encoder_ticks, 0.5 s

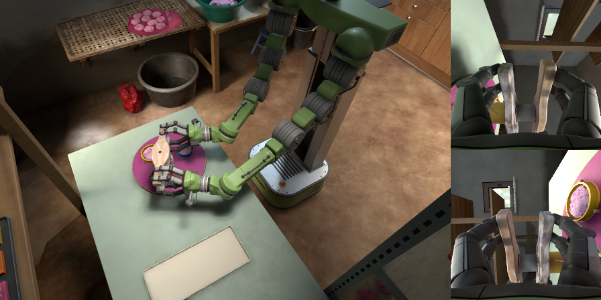R joints -33 25 29 46 77 68 61, 761 -4 152, 91 -40 0, 1 1 -100, 78, tips 18 -47 147, 18 47 147, -18 48 147, -18 -45 146. L joints 11 38 28 23 105 -53 102, 859 172 149, 83 -56 0, 0 0 100, 75, tips 19 46 147, 18 -46 146, -18 -45 147, -18 46 147. Torso joints 575. Base. Camera 921 764 1071, -30 -52 -80, -87 49 0
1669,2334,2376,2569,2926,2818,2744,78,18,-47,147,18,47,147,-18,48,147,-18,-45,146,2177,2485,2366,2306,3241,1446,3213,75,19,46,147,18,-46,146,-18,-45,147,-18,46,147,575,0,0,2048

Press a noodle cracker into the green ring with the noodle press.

1662,2323,2408,2587,2944,2832,2693,63,18,-32,146,18,21,144,-18,23,144,-18,-21,143,2182,2449,2436,2318,3201,1438,3275,60,19,32,146,18,-21,143,-18,-21,143,-18,21,143,575,0,0,2048
